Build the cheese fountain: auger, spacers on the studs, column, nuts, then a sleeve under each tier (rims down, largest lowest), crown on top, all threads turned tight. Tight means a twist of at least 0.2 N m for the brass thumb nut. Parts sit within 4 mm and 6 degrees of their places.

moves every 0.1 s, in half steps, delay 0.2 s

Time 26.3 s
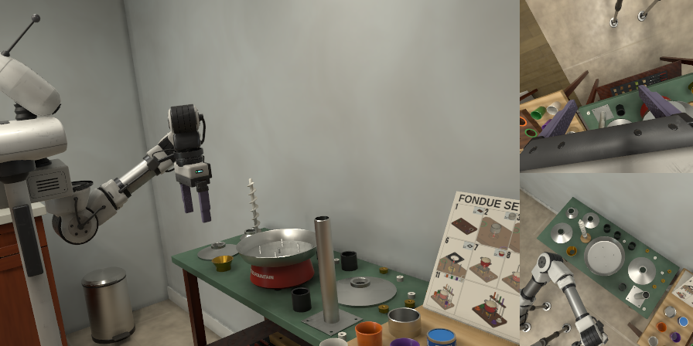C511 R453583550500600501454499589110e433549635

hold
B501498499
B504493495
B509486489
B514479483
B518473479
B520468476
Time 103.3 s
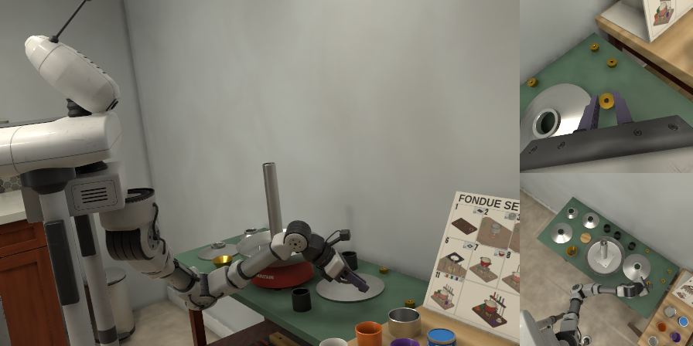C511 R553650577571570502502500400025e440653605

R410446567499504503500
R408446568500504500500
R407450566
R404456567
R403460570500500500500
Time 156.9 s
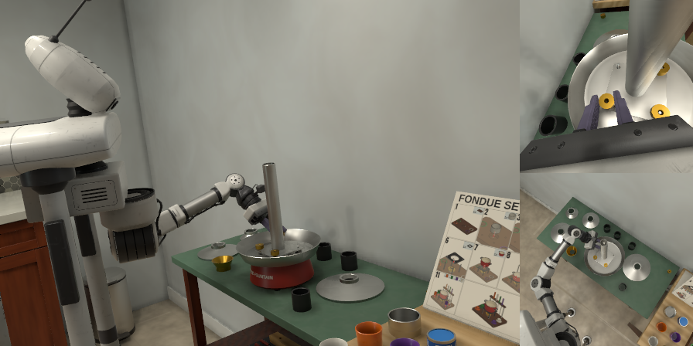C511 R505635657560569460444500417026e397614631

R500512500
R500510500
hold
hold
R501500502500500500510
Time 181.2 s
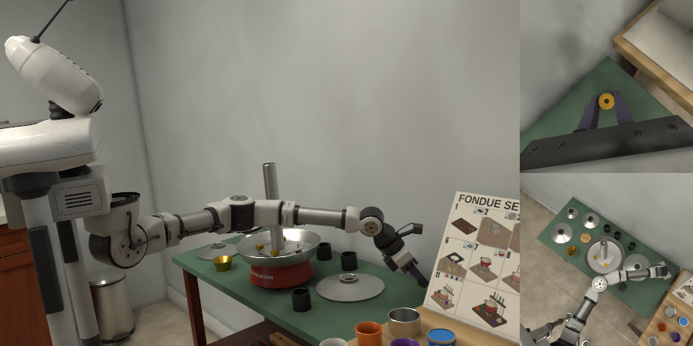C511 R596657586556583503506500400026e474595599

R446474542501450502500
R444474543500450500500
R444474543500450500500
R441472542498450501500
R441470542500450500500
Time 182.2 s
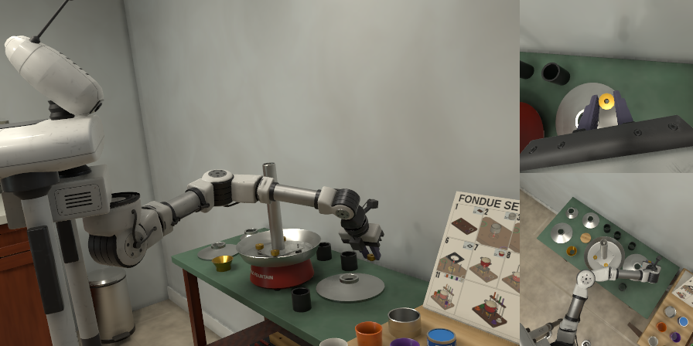C511 R566643609532583546582500443026e462578610

R436466535501452502500
R435468538501452502500
R435470538503452501500
R435474536503450501500
R436476533501450502500
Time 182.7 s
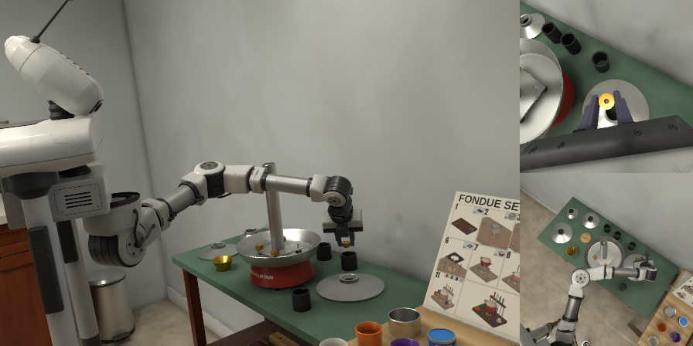C511 R549634619510582556598500483026e457572612

R438480534500450500500
R438486534500450500500
R442498533501448502500e490490502
R445506530499448503500e497490499
R454514526498452501500e500498500
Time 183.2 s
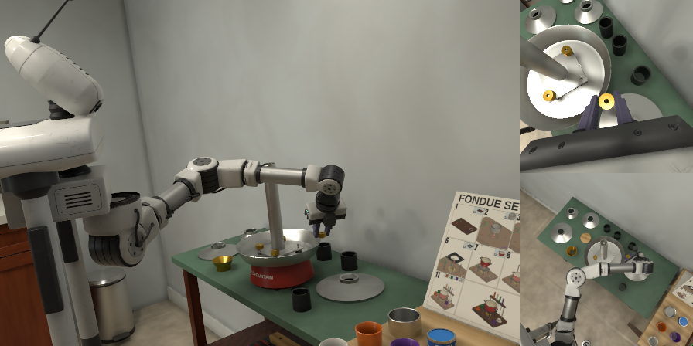C511 R532628628484582555596499528026e452570614

R464520523497458499500e501494497
R474522516497468499500e503496497
R483518511500478500500
R490514506500486500500
R494508502500492500500
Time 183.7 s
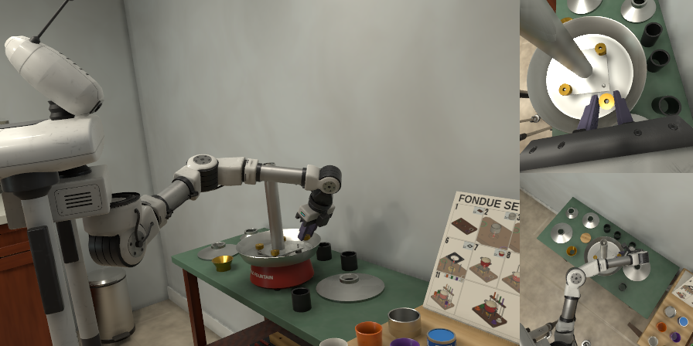C511 R521632635464583543577500564026e452568614

R498504501
hold
hold
hold
hold
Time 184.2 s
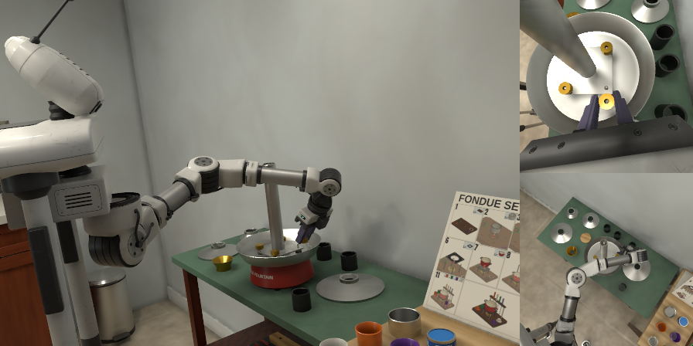C511 R519634636461583541572500569026e453569614

hold
R490500512
R481502524
R477506528
R481510522
R490514512
R495514504
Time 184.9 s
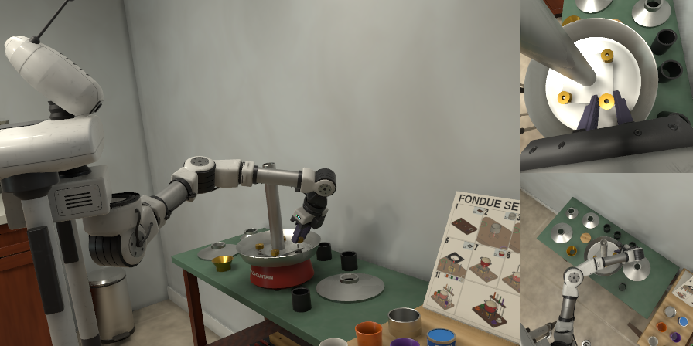C511 R515635640461583541572500569026e450569616

R500512500
R500512500
hold
hold
hold
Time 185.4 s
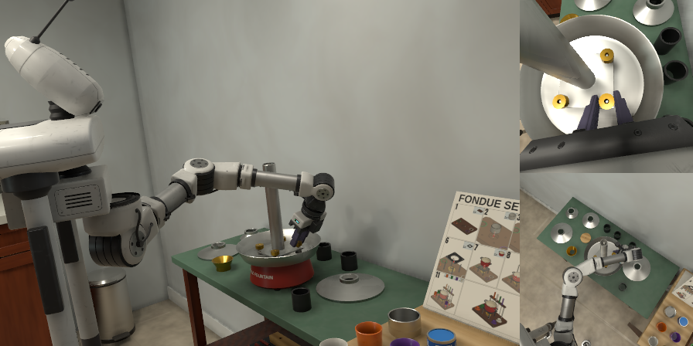C511 R515638641461582541572500569026e449571617

R500502500500498500510
R500502500500498500504
hold
hold
hold
hold
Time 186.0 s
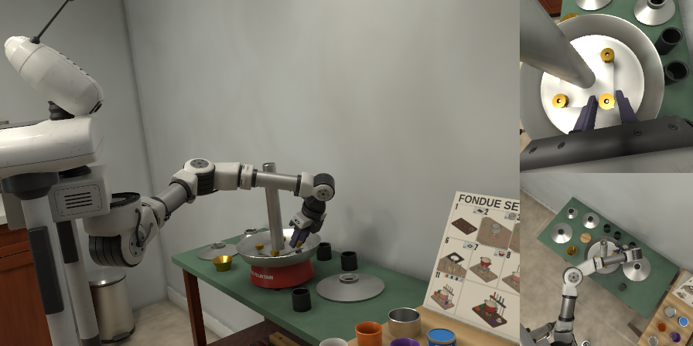C511 R515638641461583541572500570036e449571617

R497500508
R490500519
R486500518
R484500504
R499502481
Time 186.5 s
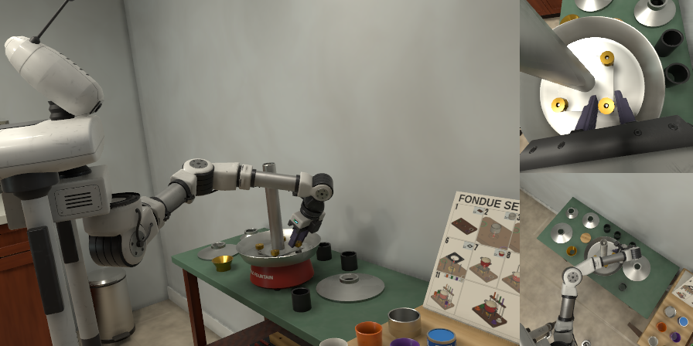C511 R513639643461583540572500570030e448571617

R525500460
R541500461
R533500479498502501500
R505500513
R475500540
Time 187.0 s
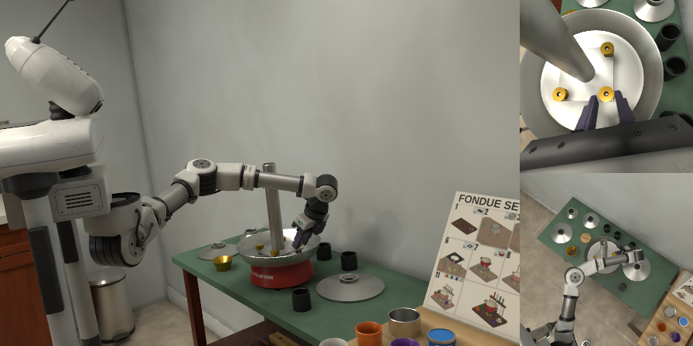C511 R517639638461582541572500570030e450571616

R461500538
R469500519
R494502485
R525500460
R540500459
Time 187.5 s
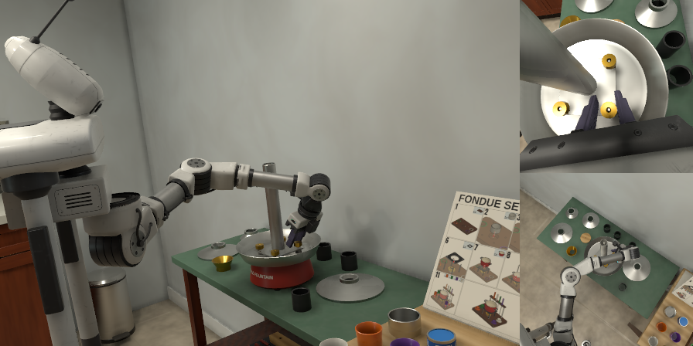C511 R512639643461583540572500569030e446570618

R531500481
R505500513
R475502540
R461500538
R469500519
